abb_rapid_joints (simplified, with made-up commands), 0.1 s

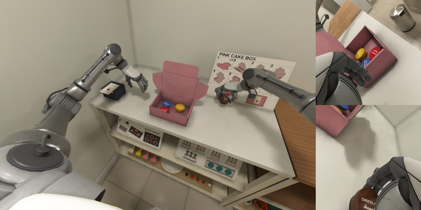R joints 78 32 -73 55 105 -49 -50, 837 -99 926, 20 -5 -98, 25 97 0, 50, tips 13 16 134, 25 82 136, 7 83 135, -11 76 131. L joints 37 57 -9 89 94 -93 -68, 650 416 981, 21 1 -98, -1 100 0, 76, tips 11 -5 134, 25 -97 136, 7 -97 136, -11 -98 131. Torso joints 729. Base. Head 25 43. Camera 133 36 1432, 66 30 -69, 42 -91 0
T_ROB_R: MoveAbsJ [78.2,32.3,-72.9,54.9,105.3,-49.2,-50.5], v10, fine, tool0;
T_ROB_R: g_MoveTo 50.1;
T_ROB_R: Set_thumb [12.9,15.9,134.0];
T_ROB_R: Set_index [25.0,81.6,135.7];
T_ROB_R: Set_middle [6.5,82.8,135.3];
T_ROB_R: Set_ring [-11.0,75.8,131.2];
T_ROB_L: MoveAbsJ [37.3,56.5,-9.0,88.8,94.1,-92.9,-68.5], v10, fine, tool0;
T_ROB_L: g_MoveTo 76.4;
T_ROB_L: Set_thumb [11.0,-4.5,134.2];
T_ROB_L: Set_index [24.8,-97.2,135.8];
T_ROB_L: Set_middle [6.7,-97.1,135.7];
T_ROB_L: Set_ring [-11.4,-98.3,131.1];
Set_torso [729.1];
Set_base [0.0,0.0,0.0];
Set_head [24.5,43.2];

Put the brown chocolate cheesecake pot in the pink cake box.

T_ROB_R: MoveAbsJ [78.9,33.9,-73.0,57.5,104.8,-49.4,-48.5], v150, fine, tool0;
T_ROB_R: g_MoveTo 35.6;
T_ROB_R: Set_thumb [12.9,30.9,132.0];
T_ROB_R: Set_index [24.0,72.0,134.4];
T_ROB_R: Set_middle [6.5,77.8,134.4];
T_ROB_R: Set_ring [-11.1,76.4,131.2];
T_ROB_L: MoveAbsJ [37.2,56.5,-9.0,88.9,94.1,-92.9,-68.4], v10, fine, tool0;
T_ROB_L: g_MoveTo 76.9;
T_ROB_L: Set_thumb [10.7,-4.1,134.1];
T_ROB_L: Set_index [24.8,-97.4,135.8];
T_ROB_L: Set_middle [6.6,-97.3,135.7];
T_ROB_L: Set_ring [-11.3,-98.5,131.1];
Set_head [24.4,43.2];
